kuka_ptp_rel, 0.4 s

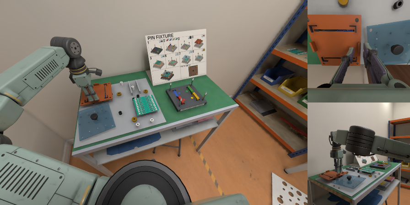R joints -71 104 84 92 76 95 61, 716 215 80, 0 0 -100, -99 -12 0, 25. Torso joints 555. Base. Camera 233 -15 503, 66 -13 -74, -19 -98 0

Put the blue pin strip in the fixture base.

PTP_REL {A1 -0.15, A2 -1.12, A3 1.04, A4 1.02, A5 1.10, A6 -1.18, A7 -0.50}
